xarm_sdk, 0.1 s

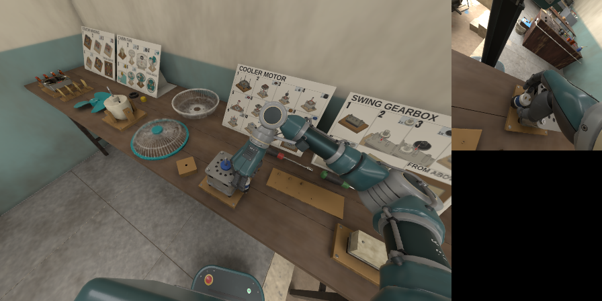R 396 -1 103, 0 -1 -100, -85 53 -1, 44, tips 15 17 124, 23 77 125, 6 76 125, -10 41 66, -21 40 59. Base. Camera 130 13 558, 63 13 -76, 20 -98 0
arm.set_servo_cartesian([396.3, -0.9, 102.8, -179.5, -0.4, -122.3])
arm.set_gripper_position(391)
arm.move_thumb(14.9, 17.3, 124.3)
arm.move_index(23.3, 76.7, 125.4)
arm.move_middle(6.2, 76.2, 125.4)
arm.move_ring(-9.7, 40.6, 65.7)
arm.move_little(-21.1, 39.6, 59.3)
base.move(0.0, 0.0, 0.0)

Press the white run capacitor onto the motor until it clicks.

arm.set_servo_cartesian([396.2, -1.1, 134.5, -179.4, -0.4, -122.2])
arm.set_gripper_position(387)
arm.move_thumb(14.7, 16.7, 124.3)
arm.move_index(23.3, 76.5, 125.4)
arm.move_middle(6.1, 76.1, 125.5)
arm.move_little(-20.9, 39.6, 59.5)
